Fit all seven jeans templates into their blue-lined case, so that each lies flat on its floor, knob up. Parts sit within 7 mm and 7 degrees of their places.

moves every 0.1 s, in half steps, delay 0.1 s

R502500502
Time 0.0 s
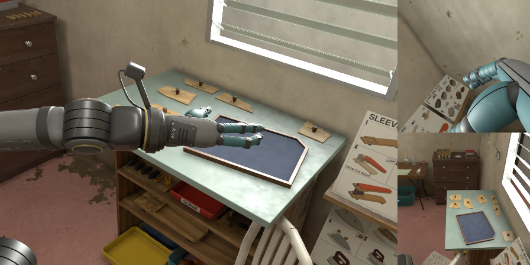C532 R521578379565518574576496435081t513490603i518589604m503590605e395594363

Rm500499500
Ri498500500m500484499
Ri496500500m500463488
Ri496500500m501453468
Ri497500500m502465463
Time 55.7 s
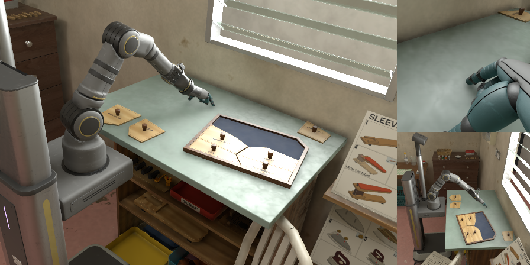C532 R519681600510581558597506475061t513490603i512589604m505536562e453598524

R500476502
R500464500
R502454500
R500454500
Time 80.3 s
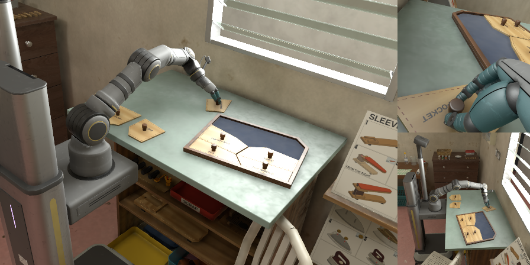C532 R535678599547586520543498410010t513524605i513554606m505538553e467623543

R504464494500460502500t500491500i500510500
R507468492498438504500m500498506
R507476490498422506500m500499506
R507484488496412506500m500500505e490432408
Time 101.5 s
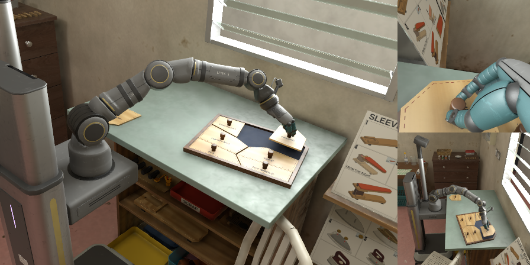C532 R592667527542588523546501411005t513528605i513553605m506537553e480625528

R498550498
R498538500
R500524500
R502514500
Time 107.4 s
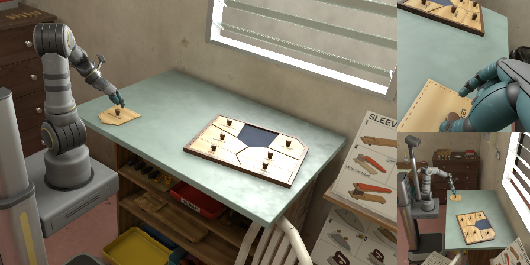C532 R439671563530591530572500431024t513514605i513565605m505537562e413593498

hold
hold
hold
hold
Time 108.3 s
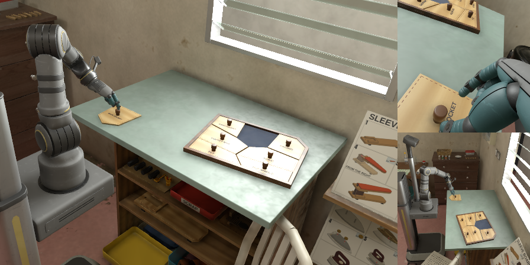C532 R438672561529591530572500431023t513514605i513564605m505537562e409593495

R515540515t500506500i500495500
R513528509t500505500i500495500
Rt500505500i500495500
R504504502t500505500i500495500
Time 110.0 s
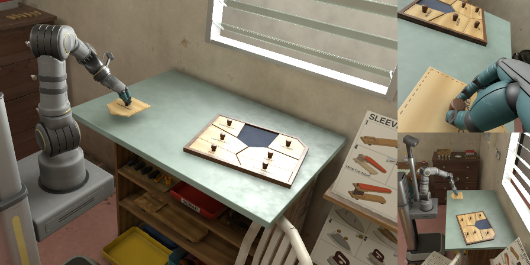C532 R452666562529591532573501432005t513527604i513553605m505537557e414592492

R661486472502494496500m500500498
R663494472502494496500
R663498472502494496500
R663498472504494498500
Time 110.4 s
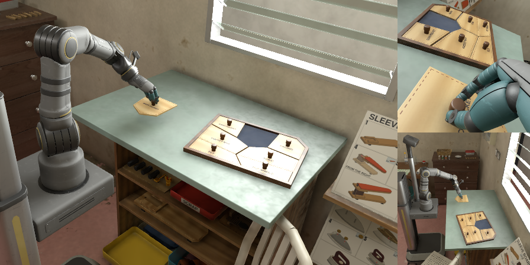C532 R477663558528590533575501434005t513527604i513553605m505537554e417592490

R663498472504494498500e487514579
R663498472504494498500e500524594
R665498474504494496500e524530597
R667498474504494496500
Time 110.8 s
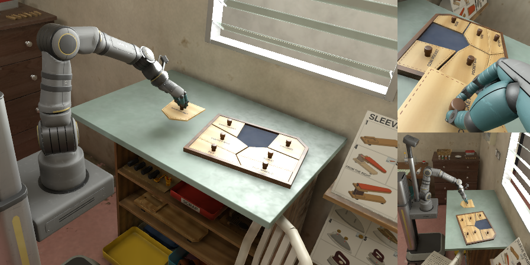C532 R503663554527590535577502436005t513527604i513553605m505537553e416594501

R667500474504494496500
R665502474504492496500
R665502472
R665504472504494498500
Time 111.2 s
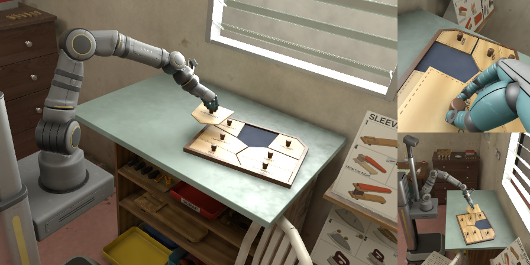C532 R529662550528589537579501439005t513527604i513553605m505537553e426600513

R659510474504494498500
R647520475504494498500
R625532478504494498500
R599540482
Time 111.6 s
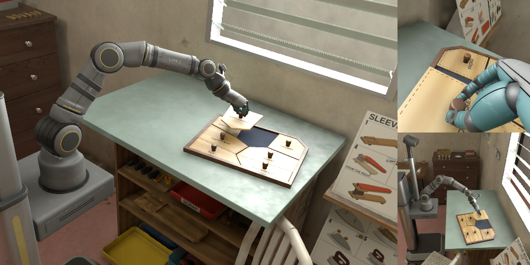C532 R555663545527588539581501441005t513527604i513553605m505537553e446610516

R569544488
R542546493t500508498m500501499
R522536499
R508522502
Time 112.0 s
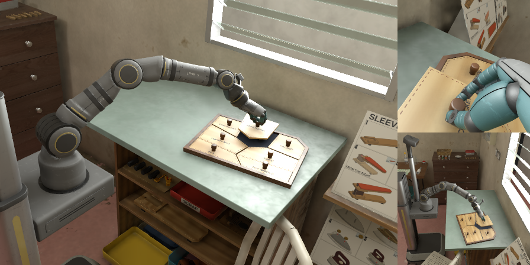C532 R568669543527588540582501443005t513527604i513553605m505537553e458621514

hold
hold
R500502500
hold
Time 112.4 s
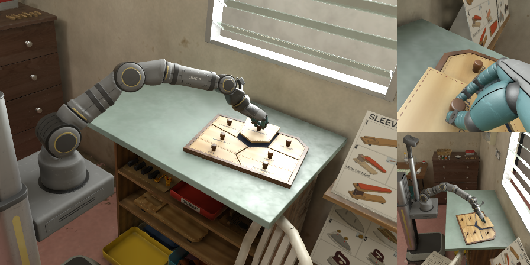C532 R569672543527587540582501443006t512527604i513553605m505538553e459622515

hold
R498504498500502498500
R498506498500504496500
R496510496500506496500
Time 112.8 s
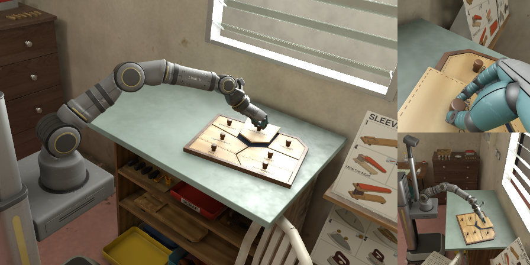C532 R569673543527587540582501443006t512527604i513553605m505538553e459622515

R496510494
R493510488500502498500
R491506483
R491502481
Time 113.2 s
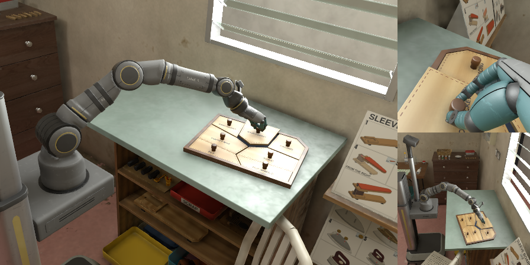C532 R569674542530587539581499441006t512527604i513553605m505538553e458622516

R493502482
R495504490496500502500
R498506496492500504500
R500506502488500507500
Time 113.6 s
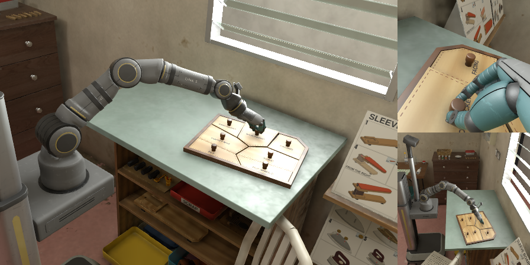C532 R567675539530587539581499441006t512527604i513553605m505538553e456620516

R502508504488500507500
hold
hold
hold
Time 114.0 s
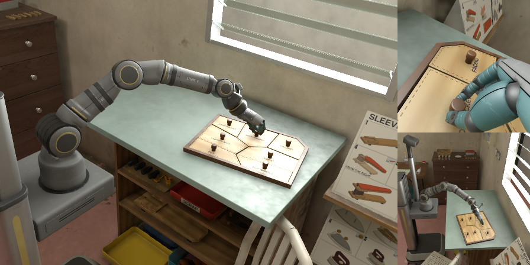C532 R567676539527590534581498441006t512527604i513553605m505538553e458622516

hold
Rt501506498i501493498
R502502500502500498500t500502500i500498500
Rt500499500i500501500
R500498500504500498500t500499500i500501500
R500490500t500498500i500502500
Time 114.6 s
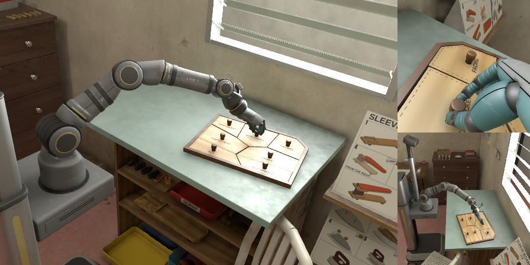C532 R568676539527590534581498441007t512526605i513553606m505538553e458622517

R498474500t500498500i500503500
R492448496t500494500i500505500m500500501
R484424493t501489500i500510500m500499505
R463406486t501485500i500514500
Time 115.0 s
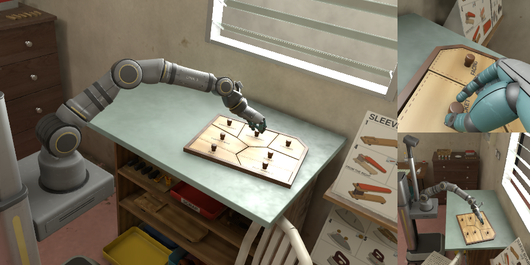C532 R567673539528589535581498441012t512523605i513557605m505538553e457620516

R441396480t500483500i500517500m500500505
R418398471t500483500i500516500m500500505
R404406466m500500504
R400422464m500500503
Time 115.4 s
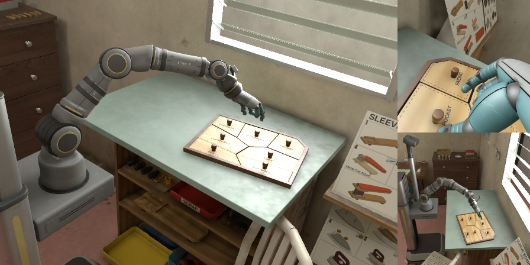C532 R559657537528589535581498441040t512504605i513576606m505537559e448610513

R406440466
R422458471
R441472478
R463484486
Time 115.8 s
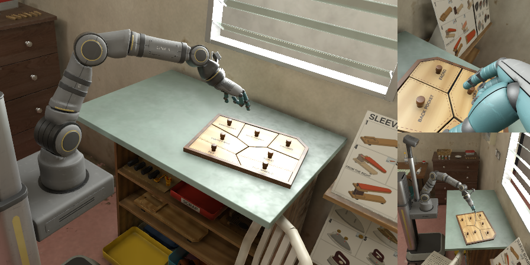C532 R544646531529589536581498441048t513498605i513580606m505537562e433599505

hold
hold
hold
hold
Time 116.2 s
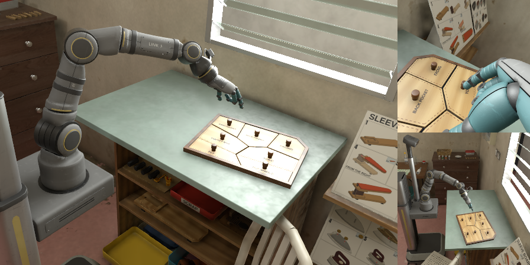C532 R539644529528589536581498441048t513498605i513580606m505537562e429596501

hold
hold
hold
hold
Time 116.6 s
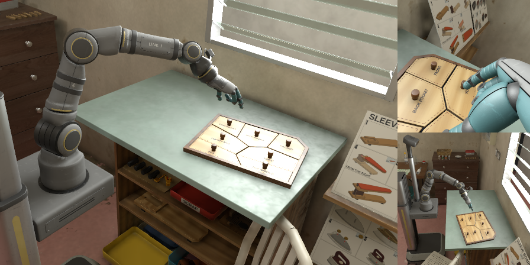C532 R539644529528589535581498441048t513498605i513580606m505537562e429596501

hold
hold
hold
hold
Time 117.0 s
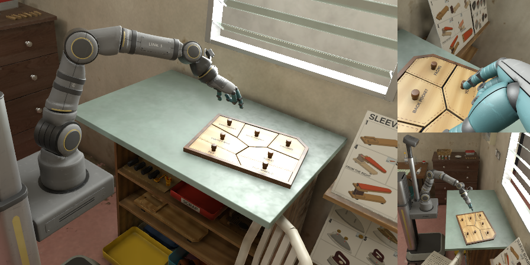C532 R539644529528589535581498441048t513498605i513580606m505537562e429596501

done
